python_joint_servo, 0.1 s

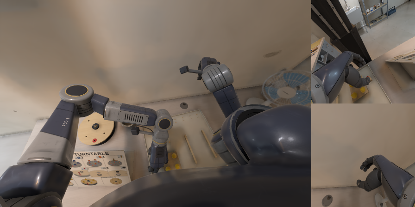R joints 74 46 -65 135 7 -100 44, 433 -367 422, 35 -24 -91, 74 -52 42, 36, tips 15 21 124, 23 72 125, 7 72 125, -10 40 66, -22 39 59. L joints -12 76 -106 96 113 -84 -82, 146 -12 226, 4 24 -97, 98 -19 -1, 43, tips 15 -18 125, 24 -76 126, 7 -76 126, -10 -40 66, -22 -39 60. Torso joints 688. Base. Head -17 57. Camera 100 -23 786, 52 -16 -84, -30 -95 0
right.servo_j([1.295, 0.811, -1.130, 2.350, 0.121, -1.746, 0.772])
right.gripper.move(0.036)
right.move_thumb(0.015, 0.021, 0.124)
right.move_index(0.023, 0.072, 0.125)
right.move_middle(0.007, 0.072, 0.125)
right.move_ring(-0.010, 0.040, 0.066)
right.move_little(-0.022, 0.039, 0.059)
left.servo_j([-0.212, 1.326, -1.854, 1.669, 1.979, -1.458, -1.429])
left.gripper.move(0.043)
left.move_thumb(0.015, -0.018, 0.125)
left.move_index(0.024, -0.076, 0.126)
left.move_middle(0.007, -0.076, 0.126)
left.move_ring(-0.010, -0.040, 0.066)
left.move_little(-0.022, -0.039, 0.060)
torso.move(0.688)
base.move(0.000, 0.000, 0.000)
head.move(-0.305, 0.996)

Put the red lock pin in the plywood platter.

right.servo_j([1.293, 0.811, -1.130, 2.350, 0.120, -1.747, 0.773])
right.move_ring(-0.010, 0.040, 0.065)
right.move_little(-0.021, 0.039, 0.059)
left.servo_j([-0.446, 1.240, -1.900, 1.497, 1.905, -1.499, -1.603])
left.move_little(-0.021, -0.039, 0.060)
